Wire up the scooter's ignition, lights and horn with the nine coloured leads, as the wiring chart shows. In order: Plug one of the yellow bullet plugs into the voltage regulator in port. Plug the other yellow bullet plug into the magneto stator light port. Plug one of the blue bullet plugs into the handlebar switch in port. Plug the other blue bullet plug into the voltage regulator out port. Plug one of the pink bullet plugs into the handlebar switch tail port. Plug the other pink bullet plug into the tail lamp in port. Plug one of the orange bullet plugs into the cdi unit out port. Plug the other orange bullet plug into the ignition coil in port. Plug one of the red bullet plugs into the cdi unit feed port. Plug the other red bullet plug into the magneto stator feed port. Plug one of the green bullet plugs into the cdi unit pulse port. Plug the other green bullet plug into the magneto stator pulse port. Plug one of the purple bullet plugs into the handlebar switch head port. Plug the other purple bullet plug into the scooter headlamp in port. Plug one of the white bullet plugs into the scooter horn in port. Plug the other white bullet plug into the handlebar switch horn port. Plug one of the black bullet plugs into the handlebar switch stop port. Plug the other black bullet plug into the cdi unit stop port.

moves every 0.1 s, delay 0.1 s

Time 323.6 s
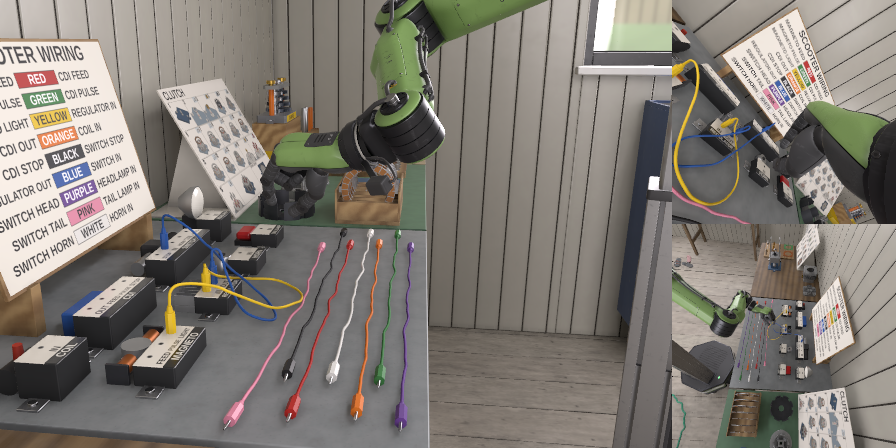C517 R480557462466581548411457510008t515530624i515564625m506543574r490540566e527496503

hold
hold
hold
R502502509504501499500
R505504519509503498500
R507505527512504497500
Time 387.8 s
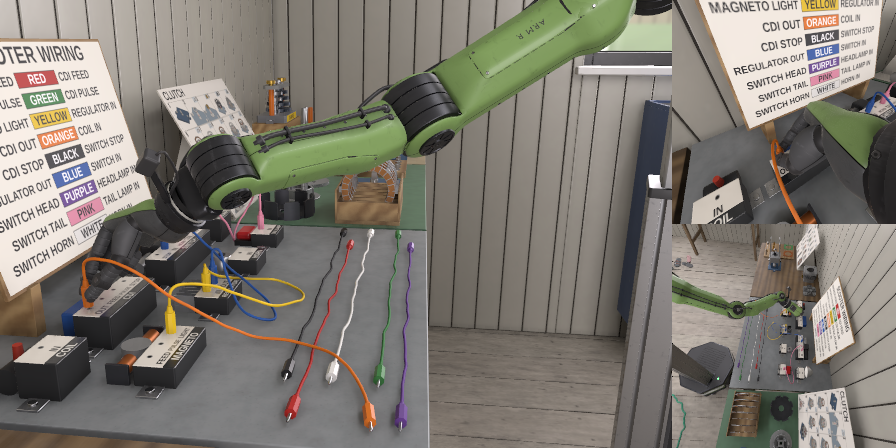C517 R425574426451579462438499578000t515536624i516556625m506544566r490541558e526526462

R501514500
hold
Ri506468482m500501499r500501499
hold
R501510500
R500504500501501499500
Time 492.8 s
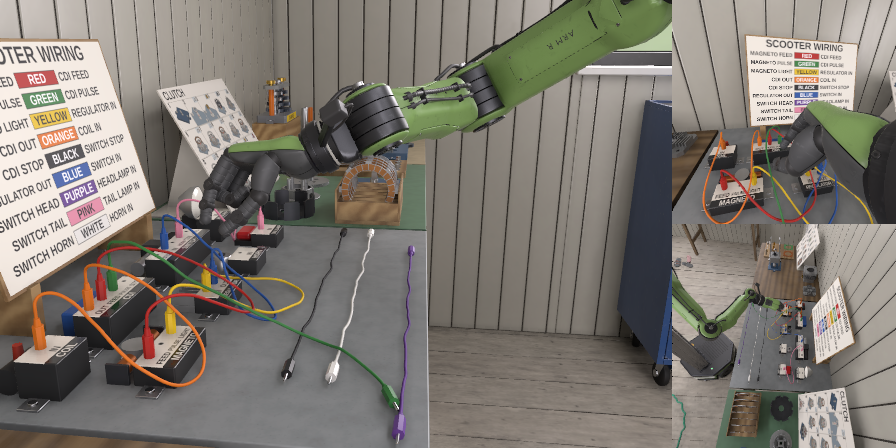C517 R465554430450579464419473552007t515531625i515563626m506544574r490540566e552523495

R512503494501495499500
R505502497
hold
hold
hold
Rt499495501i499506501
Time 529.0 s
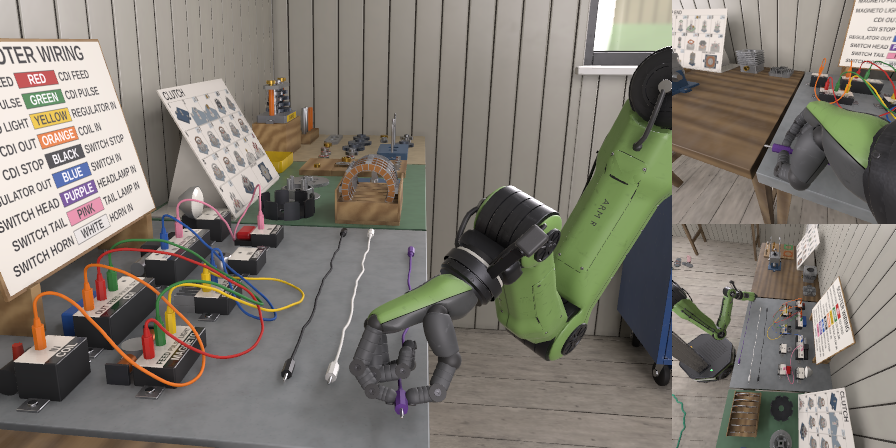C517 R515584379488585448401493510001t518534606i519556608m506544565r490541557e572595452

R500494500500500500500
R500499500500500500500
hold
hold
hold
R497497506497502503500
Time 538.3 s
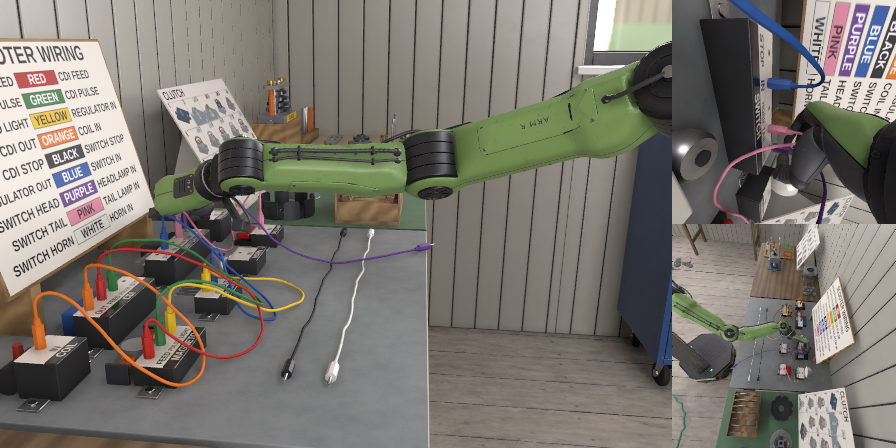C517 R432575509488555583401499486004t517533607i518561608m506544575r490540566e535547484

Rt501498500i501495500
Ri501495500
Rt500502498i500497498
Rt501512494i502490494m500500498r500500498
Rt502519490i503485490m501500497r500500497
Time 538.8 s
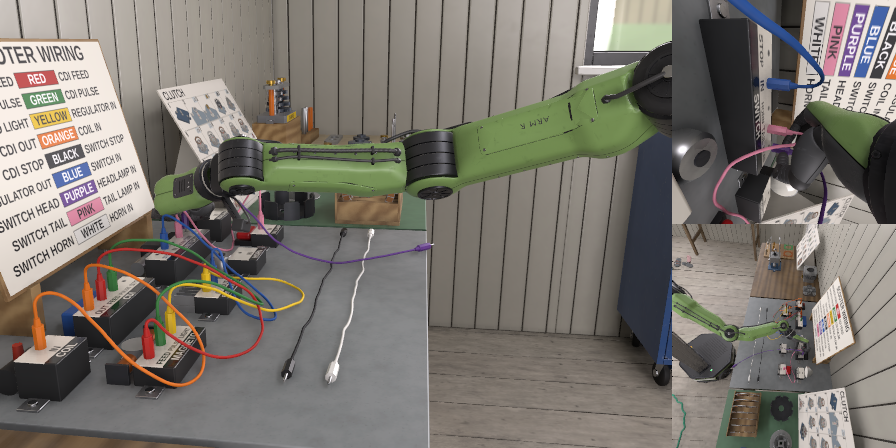C517 R432575509488555583401499486002t518533606i519556608m506544574r490540566e535547484

R501501500t502520489i503483489m501500497r500500497
R502504500m500500497r500500497
R502506500m500500497r500500497
R502509501i504482488m500500497r500500497
R501511501m500500497r500500497
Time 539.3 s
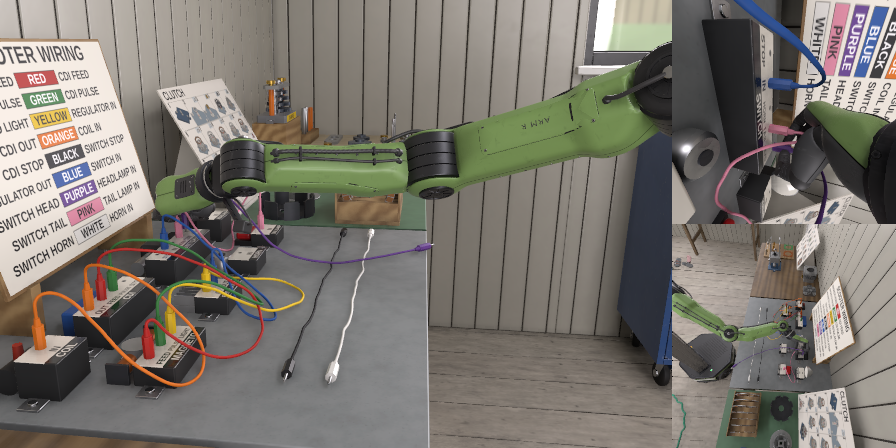C517 R433576509487555583401498486000t517535606i519556608m506543568r490541561e535547485

R501514501500499499500
R501515501i504482488m500500497r500501498
R502516501
R501513502
Rm500501499r500501499
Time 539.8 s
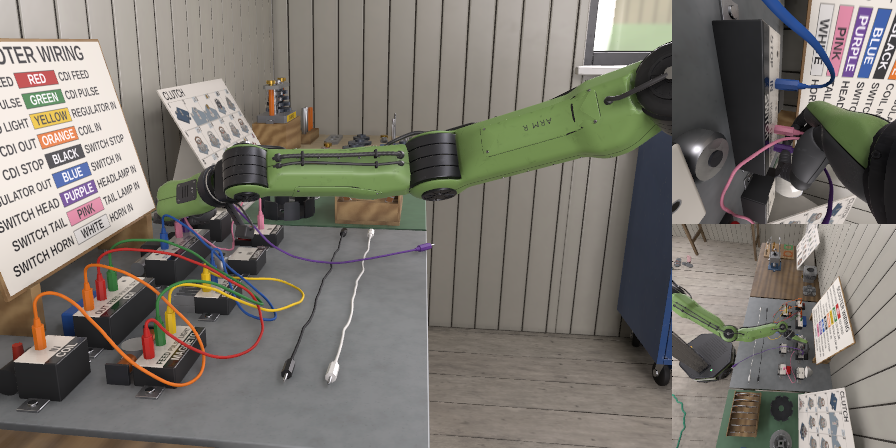C517 R433577509486555582401497485000t516536605i519556608m506543564r490541557e535548485

hold
hold
R500505501
R500498500501501498500
R500496500
R500497500500501499500m500501500r499501499
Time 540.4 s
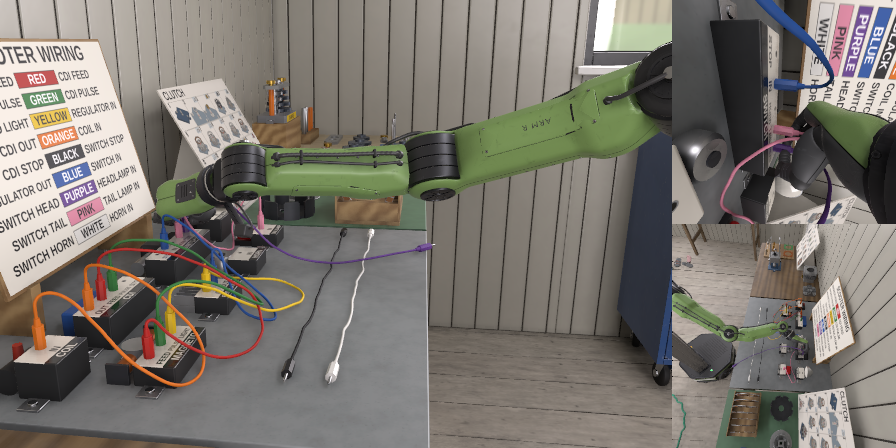C517 R433577509487555582401498486000t517535606i519556608m506544563r490542557e535548484

Rt502514493i503488492m500501502r500500501
Rt501503499i501499498m500500506r500499505
Rt500496500i499507500m500500507r500497509
Rt500495500i499508500m500500506
Ri499507500m500500504r500499505
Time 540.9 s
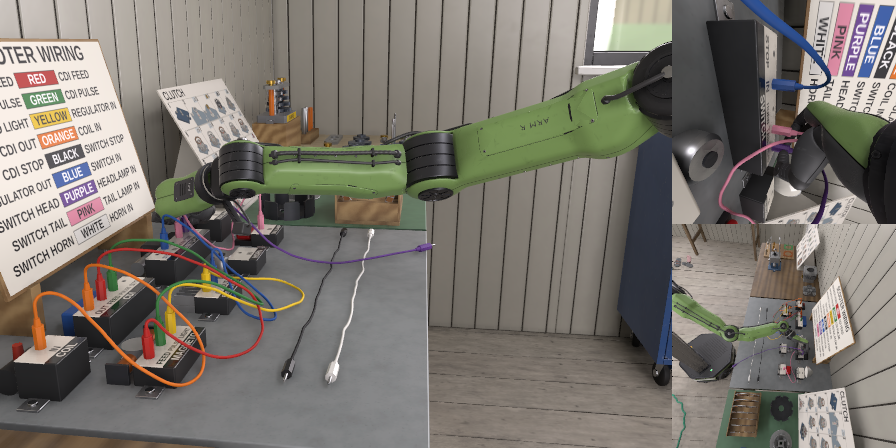C517 R433577509488555583401499486002t518534606i519558607m506544568r490541561e535547484

Ri500502500m500500505
Rm500500505
R501499499m500501505
R501493495m500501504
R502485492501501500500
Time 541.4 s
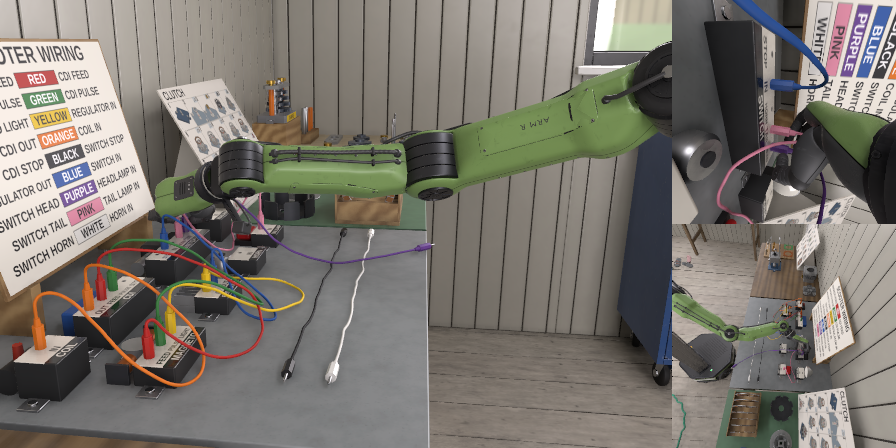C517 R433576509488555583401499486008t518530606i518564607m506543575r490540566e535547484

R501473492501501501500
R501463495501502501500m500500499
R503454498502502500500m500500498
R508453498504503499500
R520467498508504496500m500500498
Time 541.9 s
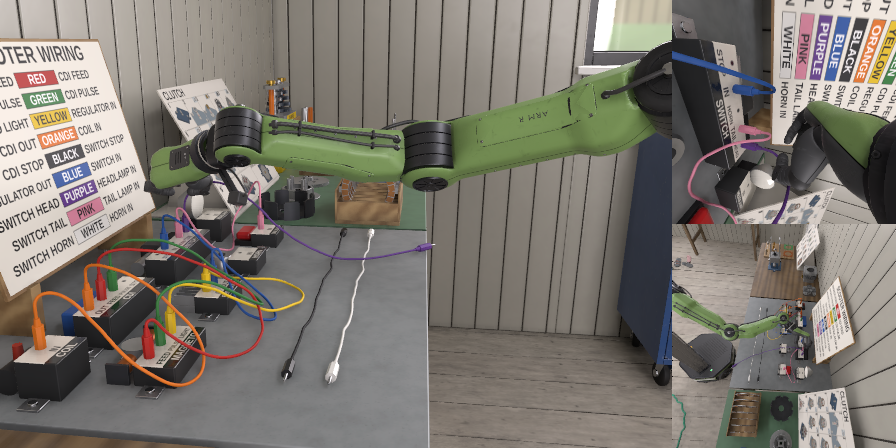C517 R433560506490553584401498489009t518530606i518564607m506544577r490540566e533543484

R531483498513505493500
R537495498516506492500t500501500
R539500497516507492500
R541505497515508492500
R541507497514508493500
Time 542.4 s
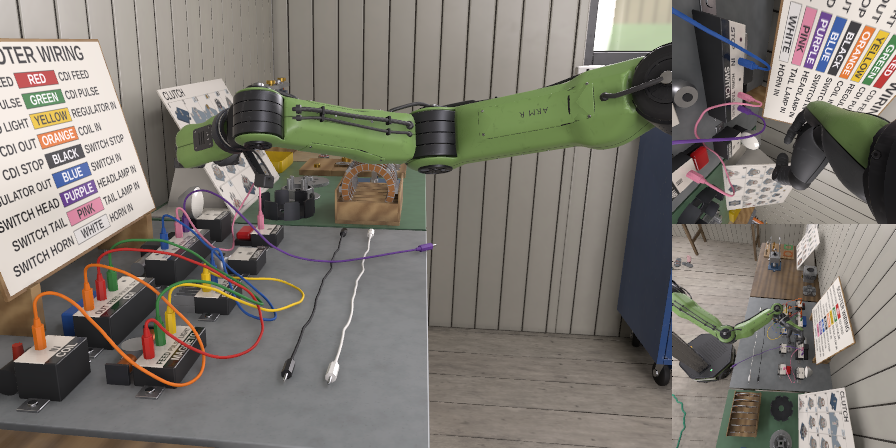C517 R449550505502533594401510499008t518530606i518564607m506544575r490540566e537538492

R539509498513508495500
R537510499512507498500
R532510500510506500500
R525509501508505501500
R515505501
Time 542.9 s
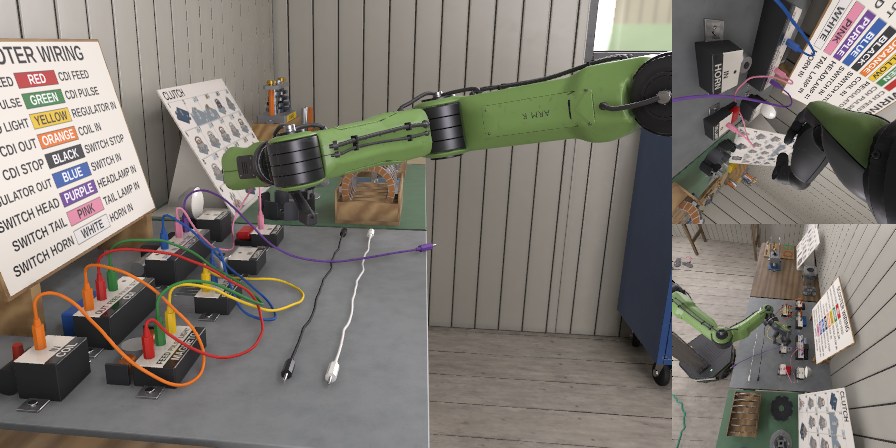C517 R469554504515510598402515514008t518531606i518564607m506544575r490540566e540534499

R506502501502501500500
hold
R500500500
Ri500500501
Rt500497504i499504506
Rt500486514i497517515
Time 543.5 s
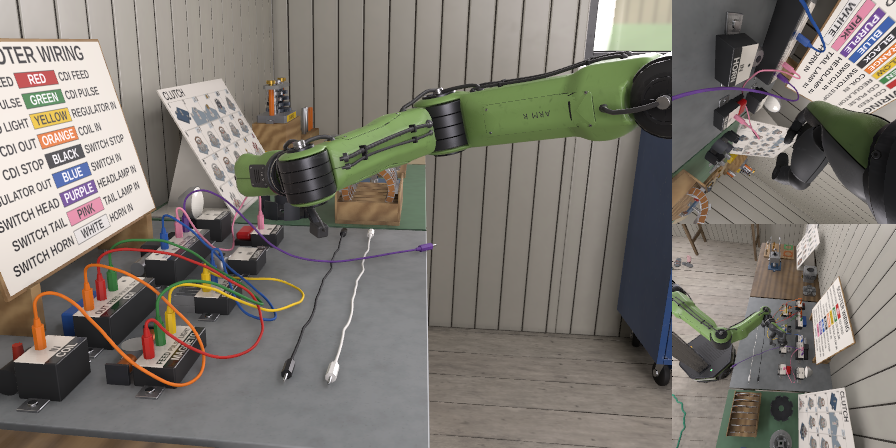C517 R473555504517506598402514516008t518531606i518564608m506544575r490540566e541533500

Rt501471517i497531515
Rt500464511i499534507
Rt499473503
Rt497486499i501509499
hold
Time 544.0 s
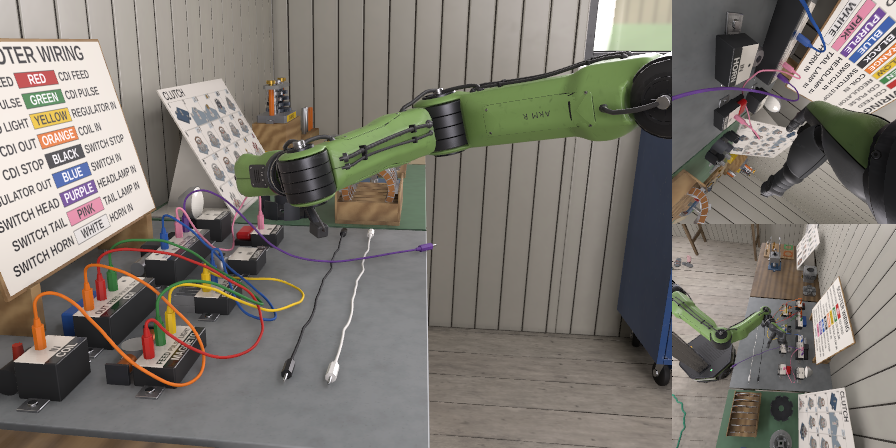C517 R473555504517506598402514517066t518492624i515603624m506544575r490540566e541533500

hold
hold
hold
R500498500
R500493500e500494500
R500488500e500488500
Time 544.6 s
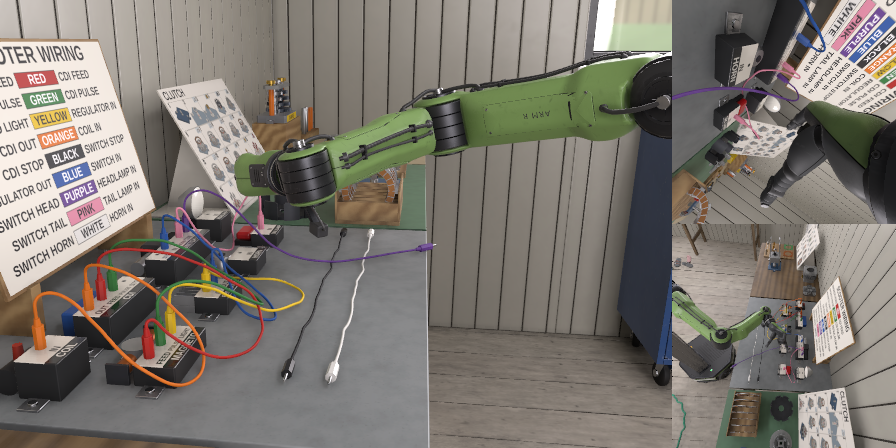C517 R473555504518506598402514517072t516488623i516605624m506544575r490540566e541533500

R501483500e500483500
R501480500e500481500
R501476500e500478500
R500473500e499477499
R500473500e499477500
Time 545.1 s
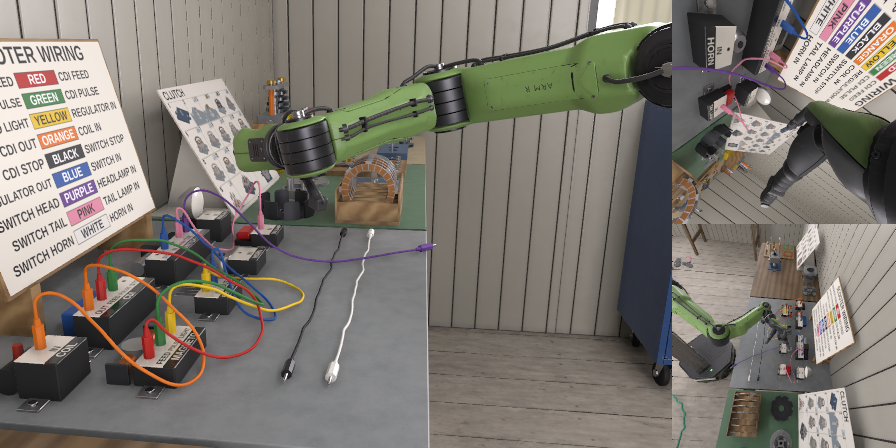C517 R473544504518506598402514517072t516488623i516605624m506544575r490540566e541524500

R501475500e500477500
R501477500e500478500
R501477500e500478500
R501477500e500478500
R501477500e500478500
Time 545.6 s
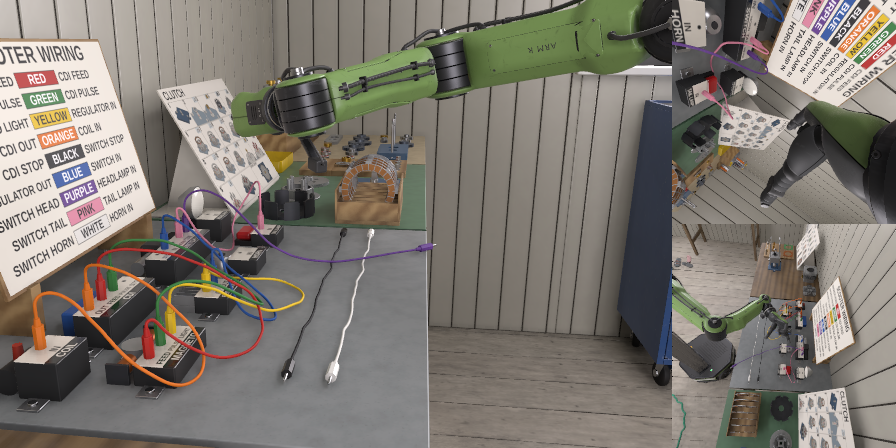C517 R473531504518506598402514517072t516488623i516605624m506544575r490540566e541511500

R501477501e500478500
R500477501e500478500
R500477500e500478500
R501477500e500478500
R501475500e500477500
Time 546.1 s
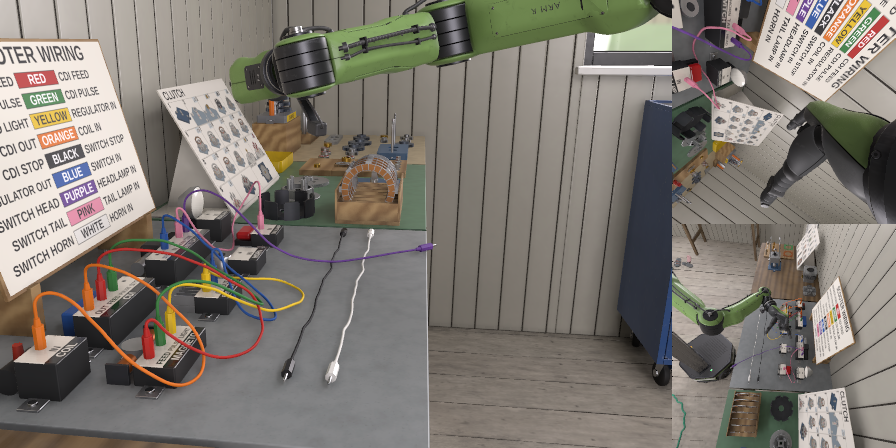C517 R473518504518506598402514517072t516488623i516605624m506544575r490540566e541499500

R501476500e500478500
R501476500e500478500
R501477500e500478500
R500477501e500478500
R500477501e500478500
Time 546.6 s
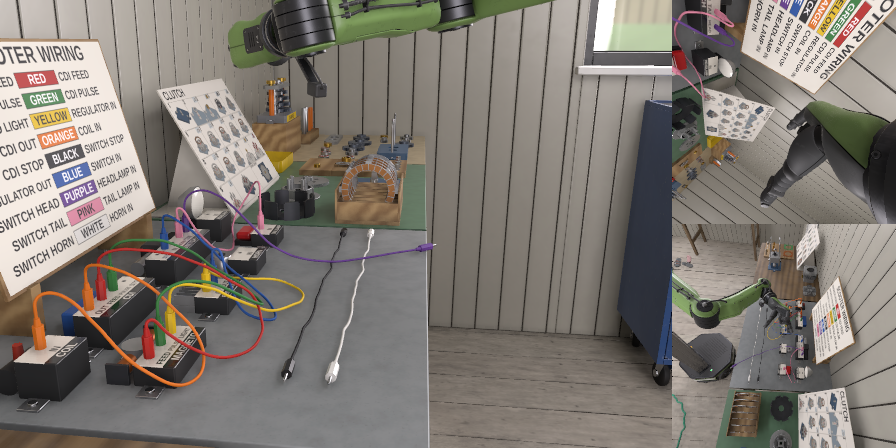C517 R473506504518506598402514517072t516488623i516605624m506544575r490540566e541486500

R501477500e500478500
R501477500e500478500
R501479500e500479500
R501483500e501480500
R501488500e501486500
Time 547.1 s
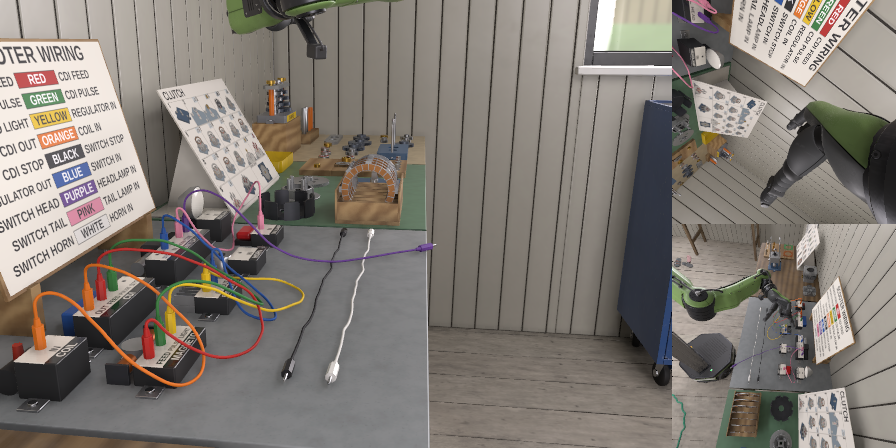C517 R473494504518506598402514517072t516488623i516605624m506544575r490540566e541474500

R500493500e500492500
hold
hold
hold
B506500497
B520500490
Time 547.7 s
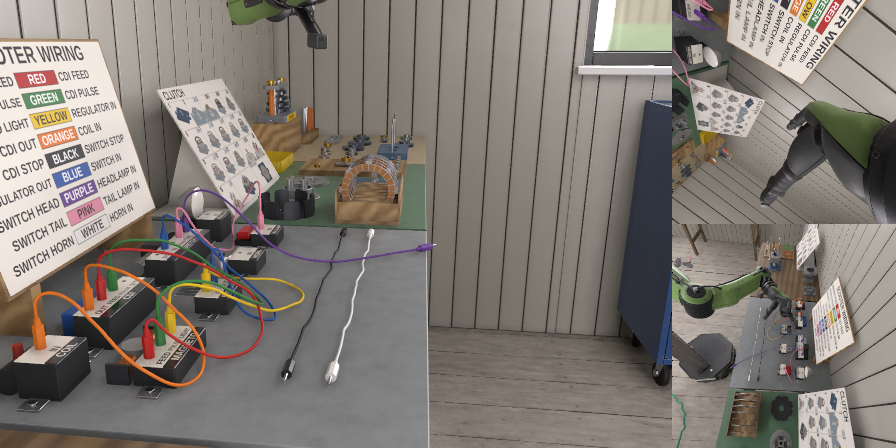C517 R473492504517506598402514516072t516488623i516605624m506544575r490540566e541470500

B536499483
B546499479
R495501496 B547499479
B541500482
R503498502 B527500487
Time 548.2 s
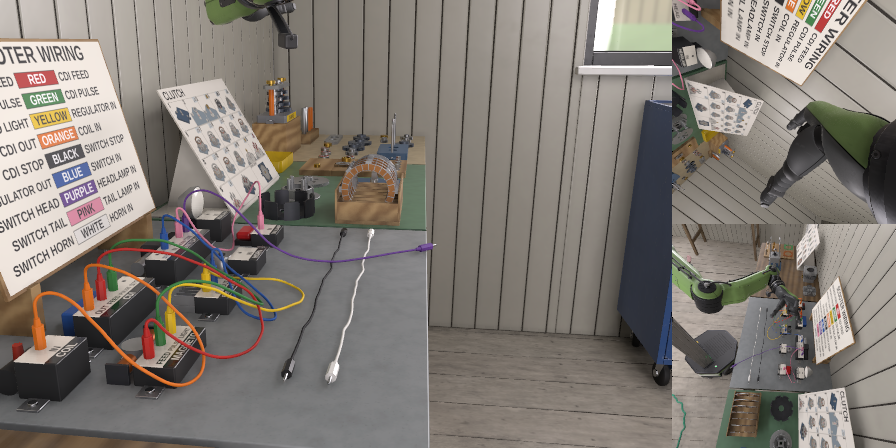C517 R464492502524506597404514523072t516488623i516605624m506544575r490540566e533470494

hold
hold
hold
hold
hold
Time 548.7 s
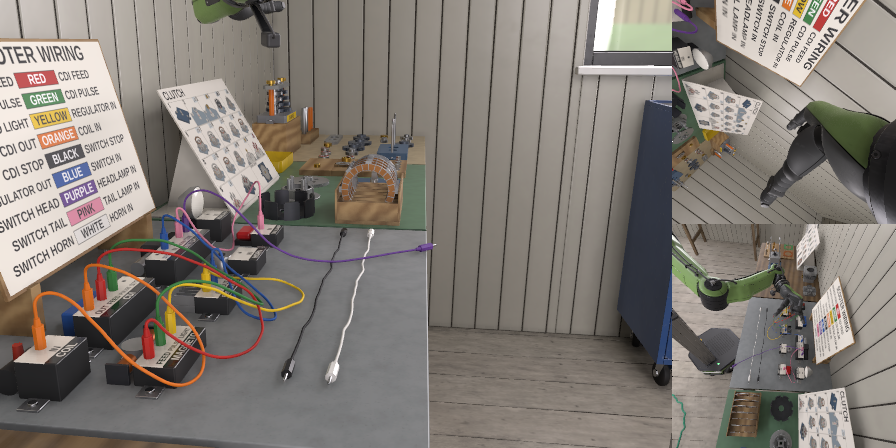C517 R462491502526506596404513525072t516488623i516605624m506544575r490540566e529470492

hold
hold
hold
hold
hold
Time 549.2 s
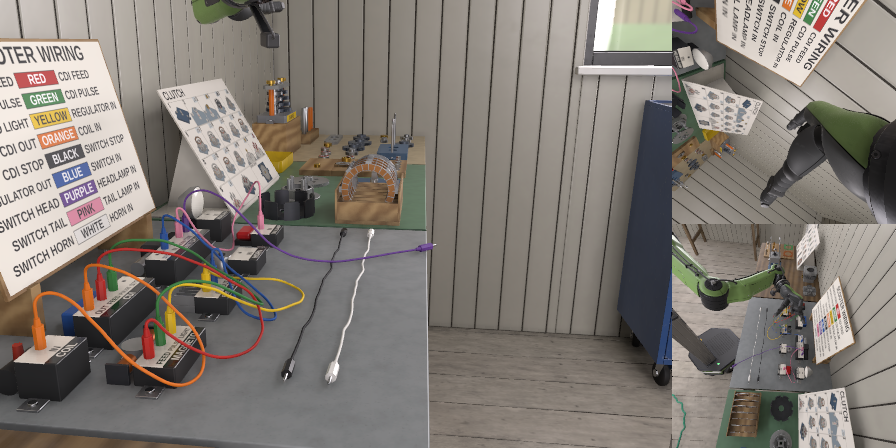C517 R462491502526506596404514525072t516488623i516605624m506544575r490540566e530470492

R505514501500501500500t499509501i499495501
R512528503t499515501i499489501
R519538505500502500500i500487501
R524542506499502500500i500487500
R526545507498502500500i500487500
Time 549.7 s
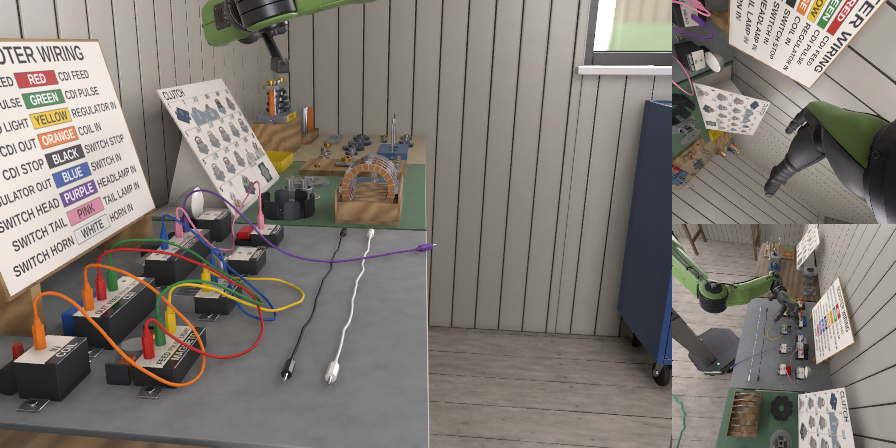C517 R466501503527506596404514526053t514501626i515594625m506544575r490540566e532473493

R527545507497502501500t500503498i500488500
R529544506495503503500t500511500i500488500
R531543506494504504500t500513500i500488500
R532542506494506505500t500512500i500488500
R533541506493507505500t500510500i500490500
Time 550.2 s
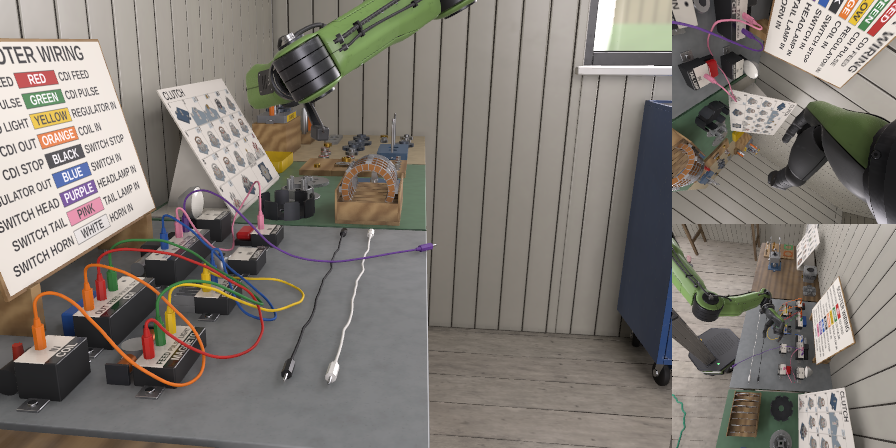C517 R482526507531513594405512530031t515513624i515574625m506544575r490540566e540482496

R533540505493508506500t500509500i500495500
R534540505493509507500t501510500i500497500
R535539505493510508500t501502499i501495499m500500499r500500499
R536538504493511509500t501512497i502484496m500500497r500501498
R537538504494512509500t500501500i500498500m500499500r500501500
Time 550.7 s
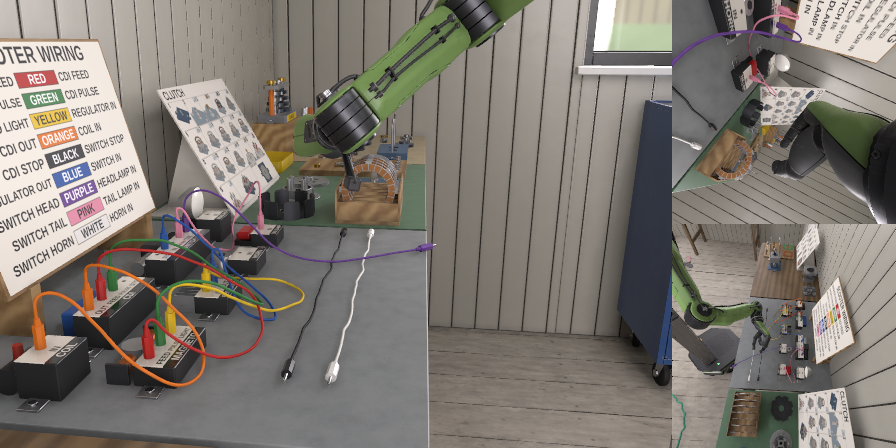C517 R500548510543529586410505543012t515527624i515563625m506544575r490540566e550492498

R537537503495513509500t501512497i502491497m500500499r500500499
R537536503496514510500t500497502i499509502m500500501r500499501
R536534502496514510500t499498502
R533531501497513509500t499495502r500500501
R529527501498512508500
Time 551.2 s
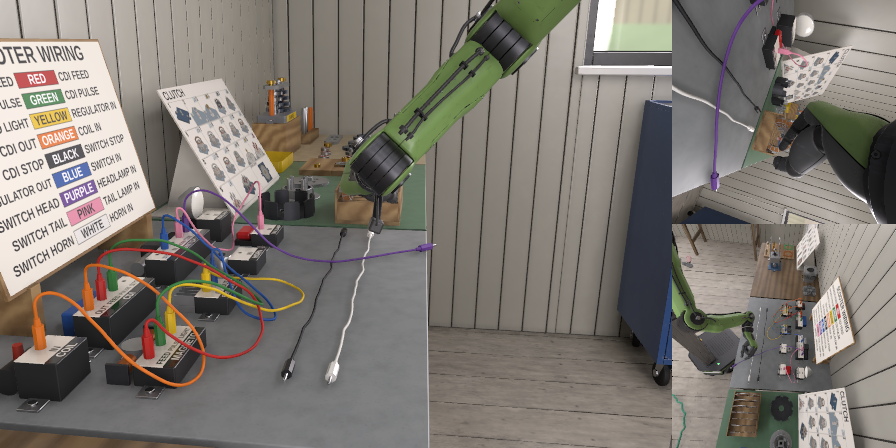C517 R521568512555545570423495563006t515531624i516561625m506544574r490540566e562503496

R524522500499510507500
R519517500499508505500
R511510500500504503500
R504503499
R500500499500500500500
